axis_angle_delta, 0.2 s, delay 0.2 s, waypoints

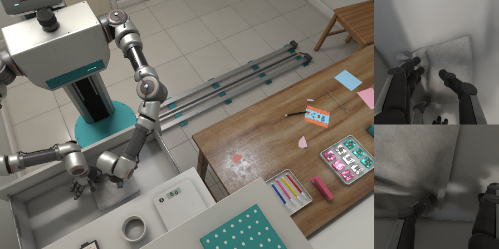R 505 -161 619, 2 -1 -100, 12 -99 1, 82, tips 0 -10 145, 23 100 132, 0 89 139, -23 99 132. L 568 -38 650, -3 1 -100, 93 -36 -4, 30, tips 0 13 145, 23 -42 153, 0 -34 153, -23 -42 153. Base. Camera 1050 30 1857, -42 25 -87, 51 86 1

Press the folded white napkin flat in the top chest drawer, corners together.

right position: 0.0 -0.1 -0.3; rotation: -0.79 0.62 -0.03 0.3; gripper: 8.3; thumb: 0.0 -0.1 0.1; index: 0.0 0.3 -0.3; middle: 0.0 0.0 0.0; ring: 0.0 0.0 0.1
left position: 0.0 0.0 0.0; gripper: 1.6; thumb: 0.0 0.0 0.0; index: 0.0 1.5 -0.4; middle: 0.0 1.6 -0.5; ring: 0.0 1.6 -0.4
base: 0.0 0.0 0.0
